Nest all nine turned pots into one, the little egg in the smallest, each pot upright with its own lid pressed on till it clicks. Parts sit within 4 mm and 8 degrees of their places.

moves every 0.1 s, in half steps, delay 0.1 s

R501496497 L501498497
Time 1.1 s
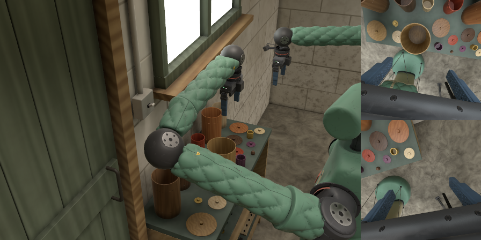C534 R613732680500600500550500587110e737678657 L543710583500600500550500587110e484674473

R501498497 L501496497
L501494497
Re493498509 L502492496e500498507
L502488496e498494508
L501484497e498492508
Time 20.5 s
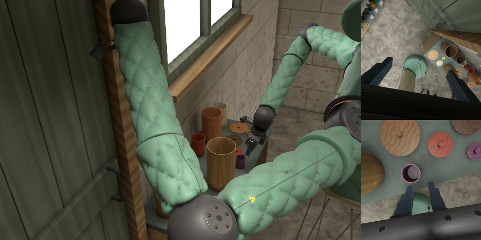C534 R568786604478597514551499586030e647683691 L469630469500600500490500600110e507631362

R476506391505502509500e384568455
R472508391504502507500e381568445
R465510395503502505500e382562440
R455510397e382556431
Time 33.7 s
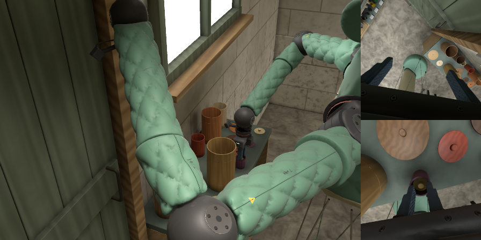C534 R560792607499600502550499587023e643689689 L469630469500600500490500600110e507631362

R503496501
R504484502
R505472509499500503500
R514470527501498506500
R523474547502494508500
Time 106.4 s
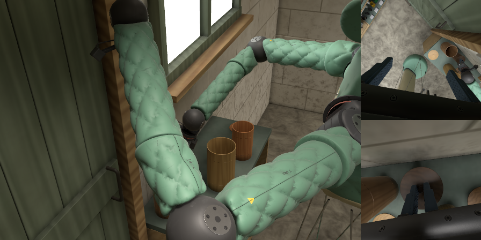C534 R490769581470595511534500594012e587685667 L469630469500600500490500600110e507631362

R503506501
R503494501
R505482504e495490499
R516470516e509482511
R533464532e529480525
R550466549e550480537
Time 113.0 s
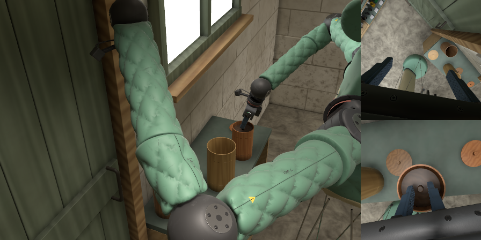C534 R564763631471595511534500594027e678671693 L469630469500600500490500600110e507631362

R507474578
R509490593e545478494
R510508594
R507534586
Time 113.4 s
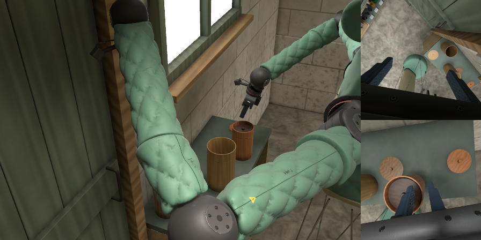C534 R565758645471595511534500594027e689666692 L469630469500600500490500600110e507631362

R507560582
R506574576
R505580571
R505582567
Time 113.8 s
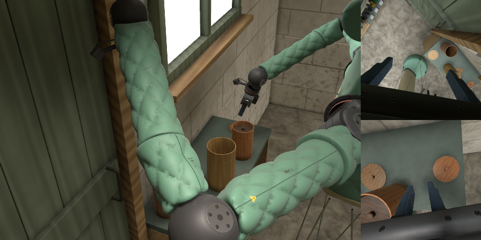C534 R566769663471595510534500594027e693667691 L469630469500600500490500600110e507631362

R505582562e473516505
R506578557
R504574554
R505560544
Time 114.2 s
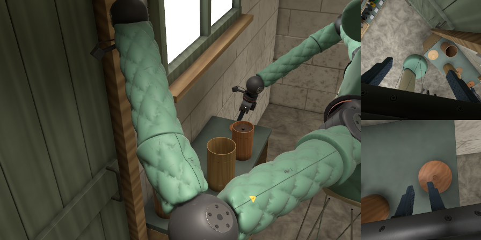C534 R567787677471595510534500594027e690671691 L469630469500600500490500600110e507631362

R503546533
R503530521
R503516512
R501506506
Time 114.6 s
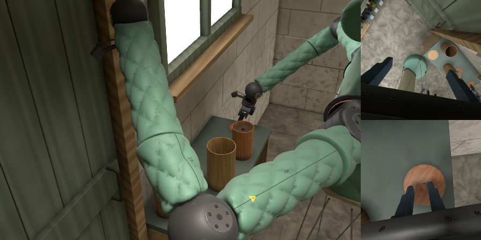C534 R567798684471595510534500594027e687674692 L469630469500600500490500600110e507631362

hold
hold
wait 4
R501496497
hold
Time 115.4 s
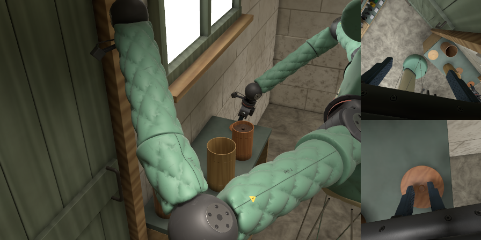C534 R567799685471595511534500594027e687674692 L469630469500600500490500600110e507631362

hold
hold
R502508499500500500503
R503518501
R502520499
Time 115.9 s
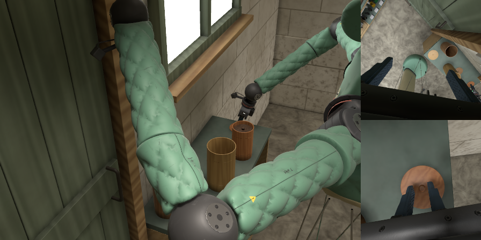C534 R567800685471595511534500594030e686675692 L469630469500600500490500600110e507631362

R502514499
R502506499
R502500499
hold
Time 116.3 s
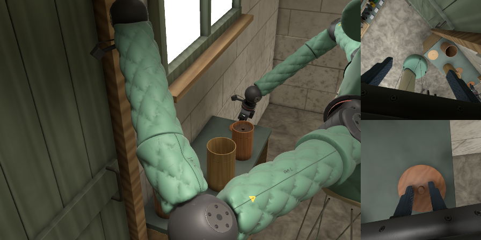C534 R567803685471595511534500594030e685676692 L469630469500600500490500600110e507631362

hold
R502498499500500500469
hold
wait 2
R502494499
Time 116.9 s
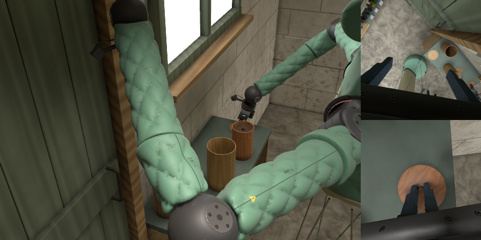C534 R567803685471595511534500594012e685676692 L469630469500600500490500600110e507631362

R502482499e492492502
R502466496
R500444488
R500426477
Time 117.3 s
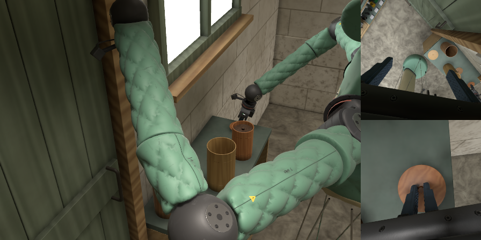C534 R567800685471595511534500594012e686674692 L469630469500600500490500600110e507631362

R499410463
R499406452
R499404447e512474500
R496406446
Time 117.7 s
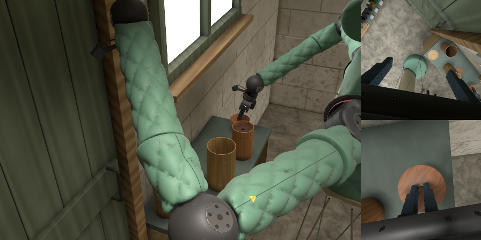C534 R567783678471595511534500594012e692670691 L469630469500600500490500600110e507631362

R497408444
R497412441
R498422434
R497438425
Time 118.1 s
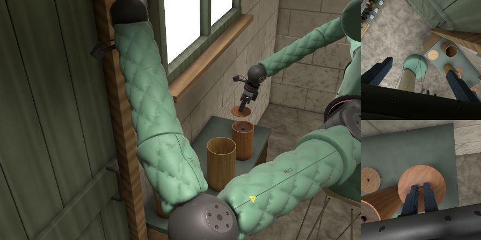C534 R566764666471595511534500594012e696665691 L469630469500600500490500600110e507631362

R494462413
R494482404e443506511
R495502405e437510512
R494512413e433518510
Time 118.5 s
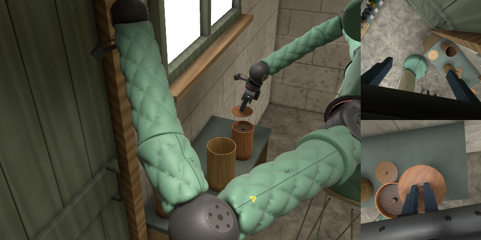C534 R565755649471595511534500594012e691665692 L469630469500600500490500600110e507631362

R496518428e442518509
R498516443
R501510462
R502504476
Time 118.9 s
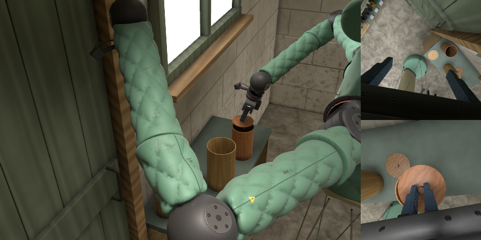C534 R563759633471595511534500594012e680668693 L469630469500600500490500600110e507631362

hold
R502500496
hold
hold
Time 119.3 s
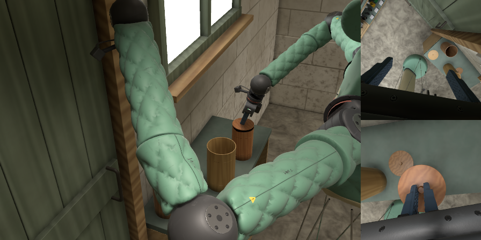C534 R563760630471595511534500594012e678669693 L469630469500600500490500600110e507631362

hold
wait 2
R504498502
hold
R503498501
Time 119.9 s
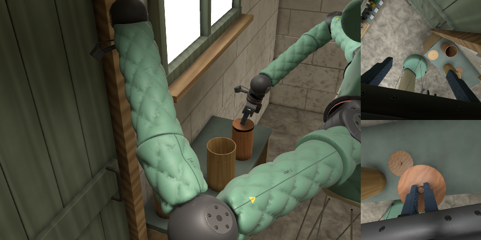C534 R563760630471595511534500594012e678669693 L469630469500600500490500600110e507631362

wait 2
R502504499
R502510499
R502512499
R502512499
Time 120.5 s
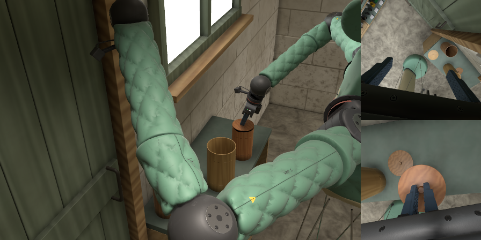C534 R563761630471595511534500594012e678670693 L469630469500600500490500600110e507631362

R503512501
R503512501
hold
hold
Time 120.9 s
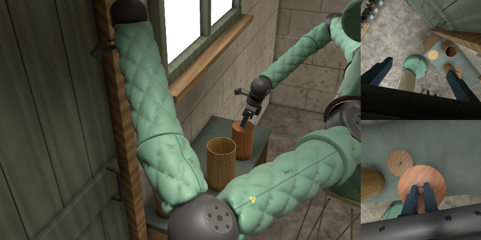C534 R563763630470595511534500594013e677671693 L469630469500600500490500600110e507631362

R503508501
hold
R503506501
R503494501
R502478499
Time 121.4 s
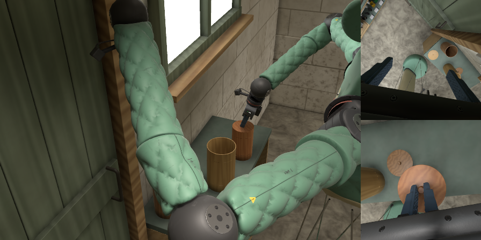C534 R563763630470595511534500594012e677671693 L469630469500600500490500600110e507631362

R496450498e492480502
R490424492e491470505
R478404483501502502500e473468505
R465394477501504502500e455468506
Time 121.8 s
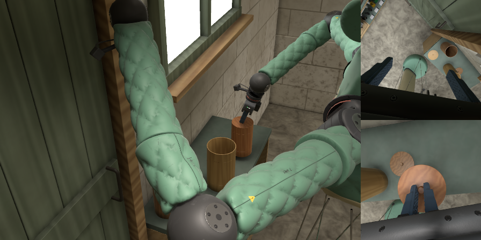C534 R562755630471595510534500594012e677668694 L469630469500600500490500600110e507631362

R453390472
R449392470500504500500
R448394471
R449394470500504500500e424460501
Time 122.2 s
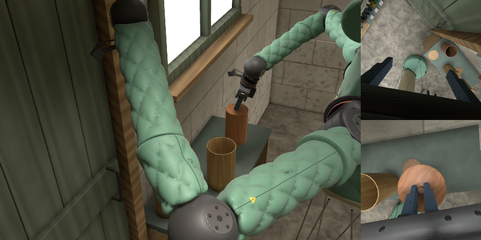C534 R553734624471595512536500593012e667661695 L469630469500600500490500600110e507632362

R450396467499504503500e421456496 Le496494505
R449398461499504503500e413454491
R448414452500504500500e406466491
R445428442500504500500e391466481
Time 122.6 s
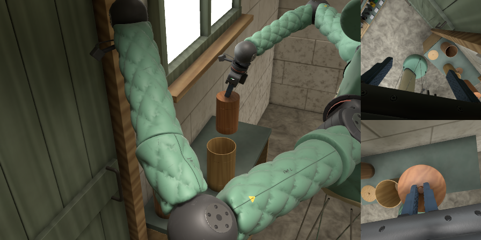C534 R542714617471595512539500592012e652652694 L469630469500600500490500600110e507631362

R441452428500506500500e379476477
R438468416501506502500e370484470
R441482405499504503500e366484459
R442490399499504503500
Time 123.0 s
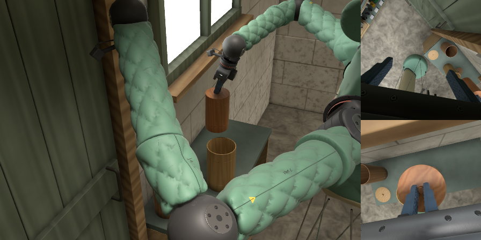C534 R529703603473595514543499590012e628646690 L469630469500600500490500600110e507631362

R445496400500506500500
R447500404500506500500e374504440
R448502401e379504435
R445504400499504503500e382502428
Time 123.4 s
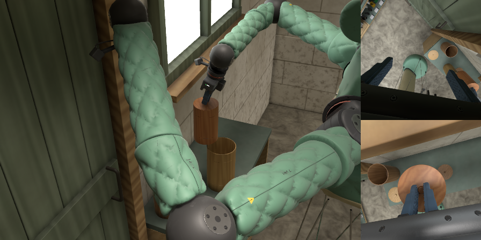C534 R516703582473595515546499589012e601644679 L469630468500600500490500600110e507631362

R443506404499504503500e389508424
R437508407498504501500e393514419
R431510416500504500500e403514420
R423514422e411512418
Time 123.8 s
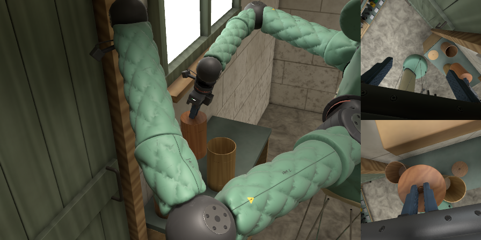C534 R503706561473595516549500587012e578645664 L469630469500600500490500600110e507630362

R421516438499502503500e426520428
R419516450e436522431
R430514465e451514445
R443516478500498500500
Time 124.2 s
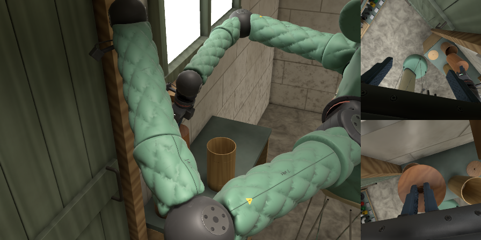C534 R486710547473595516551500586012e562647649 L469630468500600500490500600110e507630362

R462504490
R477500497
R493498500
hold
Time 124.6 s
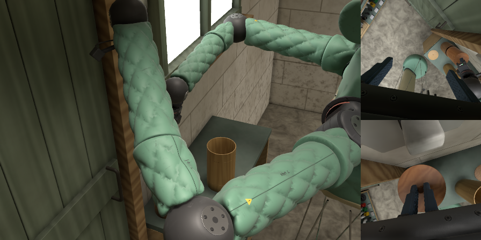C534 R476713544474595516550499587012e557649642 L469630469500600500490500600110e507631363

hold
hold
hold
R504498500
R505504501
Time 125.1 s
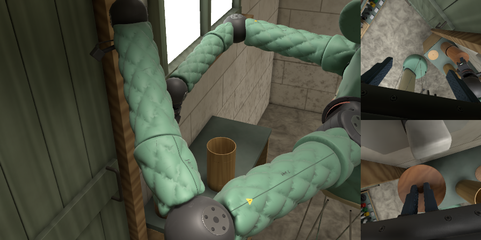C534 R475713544474595516550500587012e557649642 L469630469500600500490500600110e507631362

R505512501499500498500
R504516502
R503530501
R503548501
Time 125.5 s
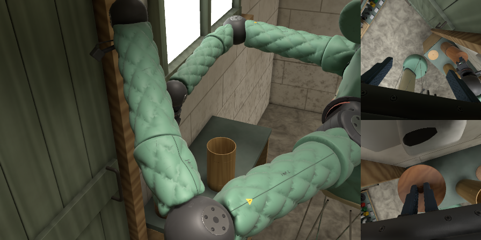C534 R476717544475595515550500587012e557652642 L469630469500600500490500600110e507631362

R504572500e490546487 Le494500506
R505586501e493550488
R504594500e492558486 Le494500506
R504598500e494564485
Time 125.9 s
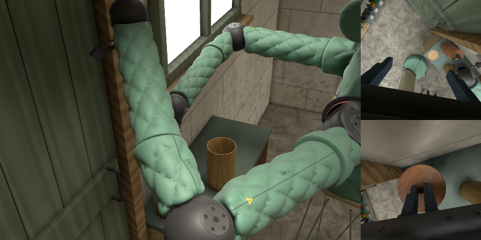C534 R476732544475595515550499587012e556660642 L469630469500600500490500600110e507630362

R504598500e491564482
R503578501e495552484
R505570501e495548484
R504550500e496540486
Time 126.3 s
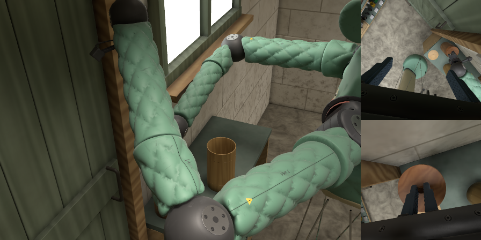C534 R476753544475596515550499587012e556671640 L469630469500600500490500600110e507631362

R504532500e494528485
R504518500e496520489
Re494508490
hold
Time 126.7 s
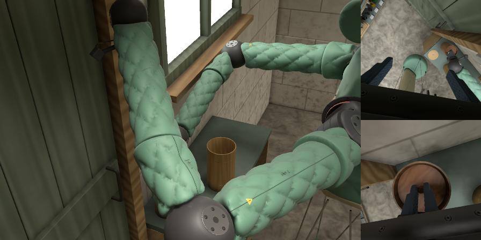C534 R476762544474595515550499587012e556677639 L469630469500600500490500600110e507631362

hold
hold
R503500501500500500515
hold
hold
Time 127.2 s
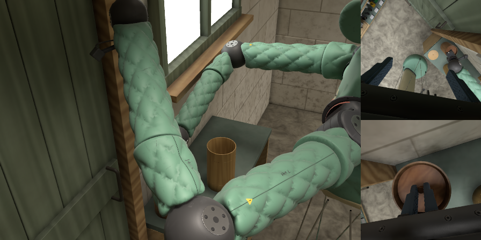C534 R476762544474595515550500587012e556677639 L469630469500600500490500600110e507631362

hold
R503496501
R503482501
R504466502
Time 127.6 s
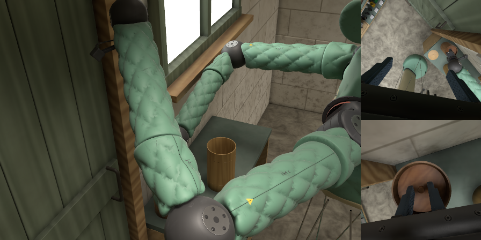C534 R476762544474595515550499587027e555677639 L469630469500600500490500600110e507631362

R513456513502498503500
R526456529503496505500
R543464553502494508500e537476550
R555474577502494508500e553478566
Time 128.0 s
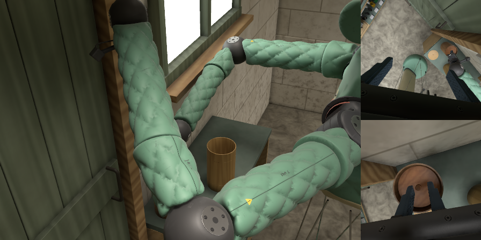C534 R478755546472595516549499587027e558673643 L469630469500600500490500600110e507631363

R561490594503494505500e565482573
R559504598500494500500e571492572
R550514603499494498500e577500570
R546522605500492496500e578506565
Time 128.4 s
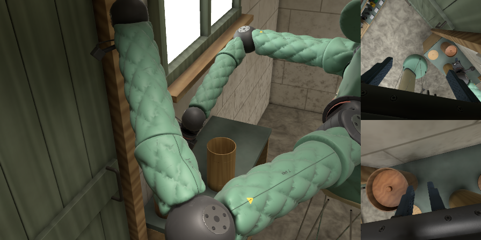C534 R489753564468593516545500589027e572668659 L469630469500600500490500600110e507631362

R544528602499492494500e577504559
R545528606497494495500e584504559
R546526605497494495500e583502553
R551528605500494496500e586506551
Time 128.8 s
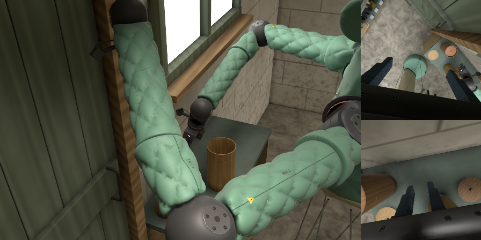C534 R498758586470595513540500592027e590668673 L469630469500600500490500600110e507631362

R552532599499492498500e580506541
R554538594499492498500e581510538
R557544584500494500500e578512533
R563558579500494500500e577522528
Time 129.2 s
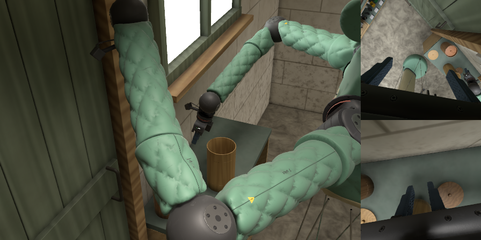C534 R509765607472595510535500594027e610668683 L469630469500600500490500600110e507631362

R566568560e565530519
R570580542e551538511
R565582519e535544505
R562584502e522548498
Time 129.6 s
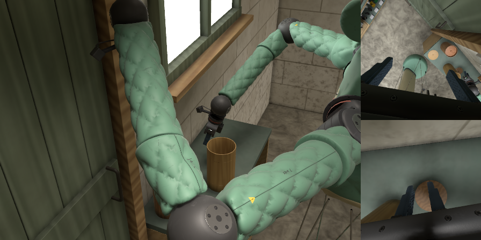C534 R522780620471595510532500595027e626673688 L469630469500600500490500600110e507631362

R551572493501502502500e511544496
R538554489
R524538490501502502500
R515522494
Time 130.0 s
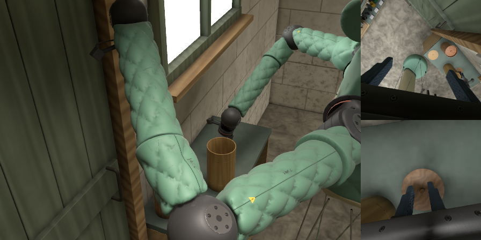C534 R533795620471595510533500594027e631682688 L469630469500600500490500600110e507631362

R508508498
hold
hold
hold
